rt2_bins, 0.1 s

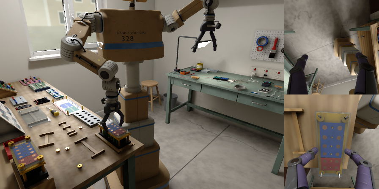R 371 -250 878, -2 0 -100, -34 94 0, 71, tips 0 -45 146, 0 42 147. L 362 304 1242, 0 0 -100, 0 -100 0, 126, tips 0 75 146, 0 -74 147. Base. Camera 1157 -440 1371, -85 38 -36, 41 91 0

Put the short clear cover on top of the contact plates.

0 128 128 128 128 128 128 142 128 126 128 128 130 128 128 128 128 128 128 128 0 128 128 128 128 128 128 128 128 128
